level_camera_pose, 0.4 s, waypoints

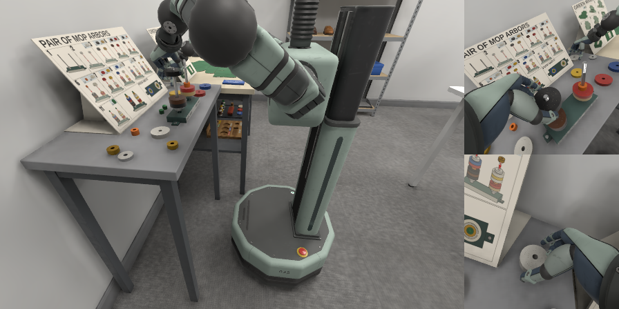R -334 308 1055, -15 86 -48, -96 -1 28, 47, tips 13 -1 105, 13 79 106, 5 37 62, -9 34 55. L -187 164 697, 18 87 46, 93 0 -36, 31, tips 13 -11 105, 12 -71 106, 5 -38 53, -8 -37 47. Base. Camera 1150, 0 57 82, 100 0 0
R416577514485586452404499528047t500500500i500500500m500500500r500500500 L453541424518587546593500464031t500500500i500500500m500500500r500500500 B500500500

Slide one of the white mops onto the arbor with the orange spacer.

R416579514485586452404499528031t500511500i500491500 L453554424518587546593500464016t500491499i501510499
